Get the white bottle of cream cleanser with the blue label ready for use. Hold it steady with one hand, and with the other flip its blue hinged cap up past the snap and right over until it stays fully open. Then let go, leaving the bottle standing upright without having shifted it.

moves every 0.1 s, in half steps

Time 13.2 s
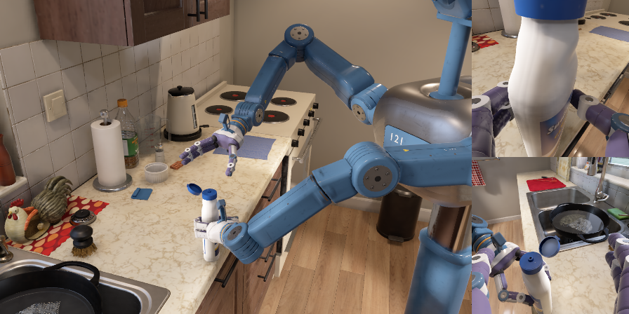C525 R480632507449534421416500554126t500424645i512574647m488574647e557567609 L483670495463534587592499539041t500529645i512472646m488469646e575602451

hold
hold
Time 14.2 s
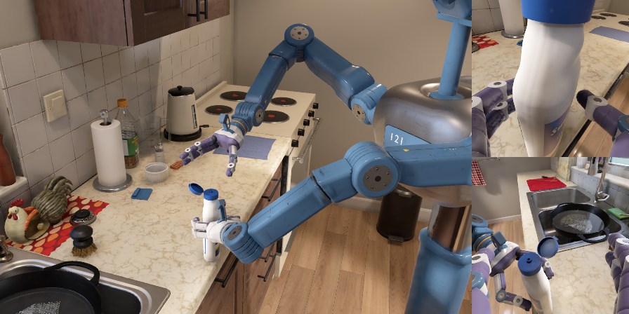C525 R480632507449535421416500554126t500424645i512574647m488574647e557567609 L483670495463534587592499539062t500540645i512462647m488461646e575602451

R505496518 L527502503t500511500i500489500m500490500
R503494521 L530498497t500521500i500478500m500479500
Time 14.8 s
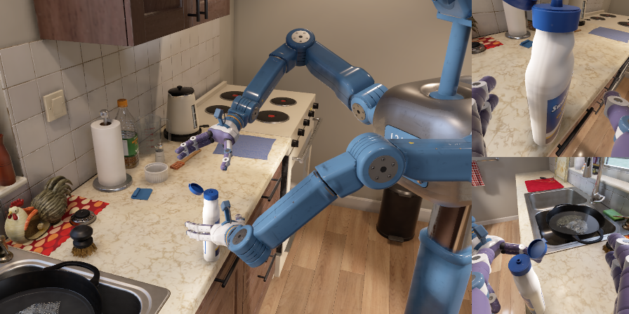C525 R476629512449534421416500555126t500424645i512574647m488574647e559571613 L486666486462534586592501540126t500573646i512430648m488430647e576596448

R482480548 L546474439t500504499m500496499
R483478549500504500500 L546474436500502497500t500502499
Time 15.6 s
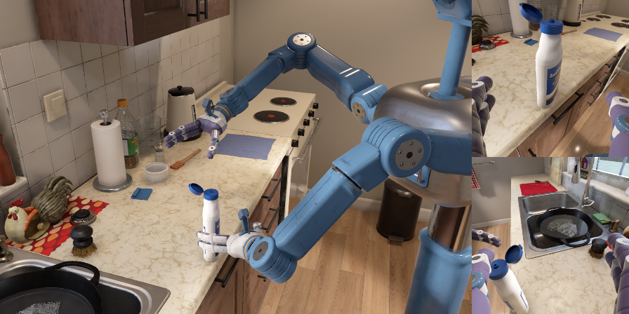C525 R467625520447533422417499556126t500424645i512574647m488574647e560575616 L496658465463535586592500539126t500575646i512426647m488426647e580582436

hold
L504496504501500501500
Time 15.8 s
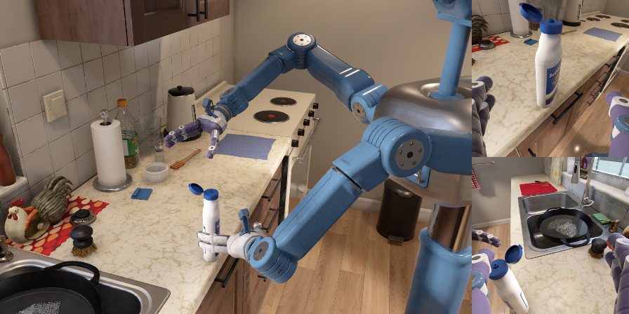C525 R467625520447533422417499556126t500424645i512574647m488574647e560575616 L496658465463535586592499539126t500575646i512426647m488426647e580582436

hold
hold
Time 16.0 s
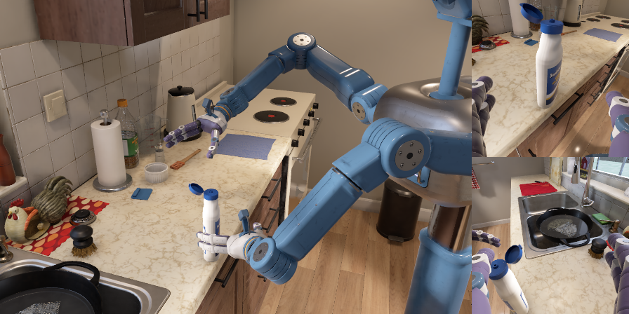C525 R467625520447533422417499556126t500424645i512574647m488574647e560575616 L496658465463534586592500539126t500575646i512426647m488426647e580583436

hold
hold
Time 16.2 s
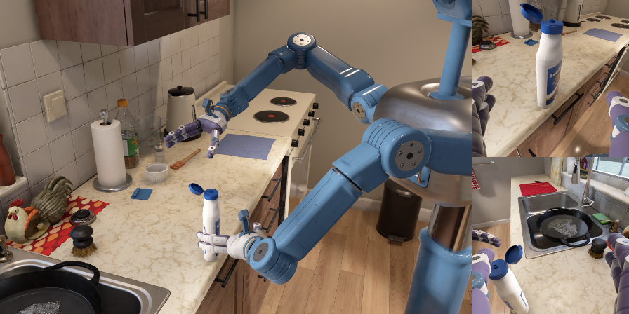C525 R467625520447533422417499556126t500424645i512574647m488574647e560575616 L496658465463534586592500539126t500575646i512426647m488426647e580583436

hold
hold
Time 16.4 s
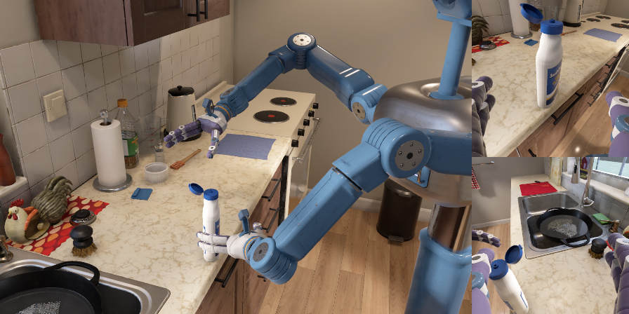C525 R467625520447533422417499556126t500424645i512574647m488574647e560575616 L496658465463534586592500539126t500575646i512426647m488426647e580583436

hold
hold
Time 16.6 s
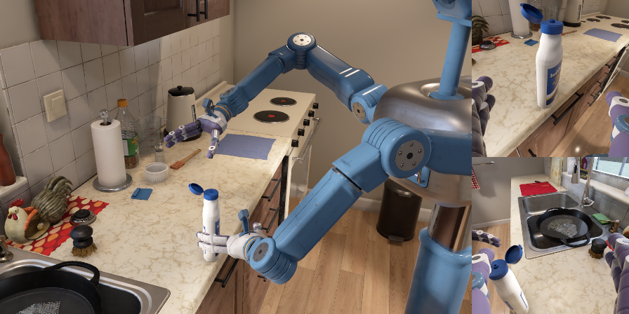C525 R467625520447533422417499556126t500424645i512574647m488574647e560575616 L496658465463534586592500539126t500575646i512426647m488426647e580583436

hold
hold
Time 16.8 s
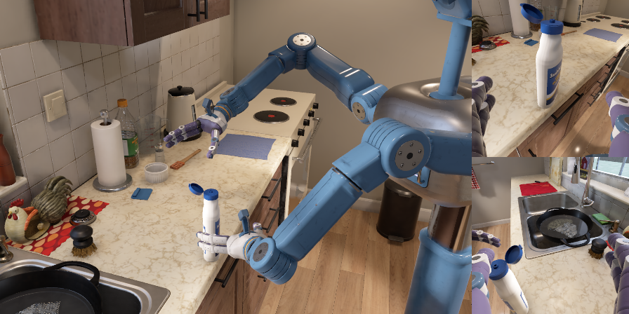C525 R467625520447533422417499556126t500424645i512574647m488574647e560575616 L496658465463534586592500539126t500575646i512426647m488426647e580583436

hold
hold
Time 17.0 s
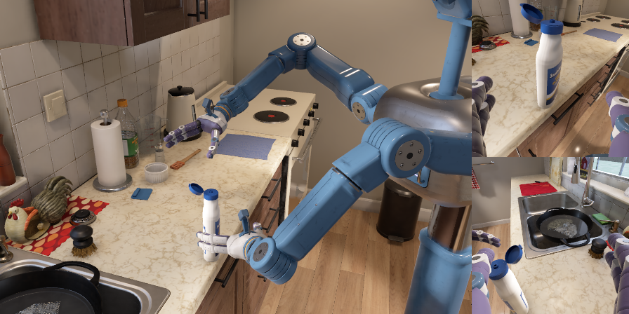C525 R467625520447533422417499556126t500424645i512574647m488574647e560575616 L496658465463534586592500539126t500575646i512426647m488426647e580583436

hold
hold
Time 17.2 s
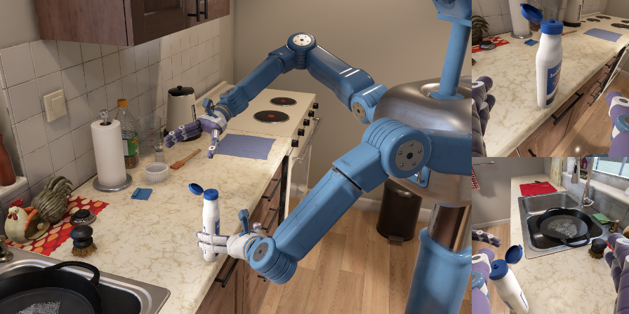C525 R467625520447533422417499556126t500424645i512574647m488574647e560575616 L496658465463534586592500539126t500575646i512426647m488426647e580583436

done
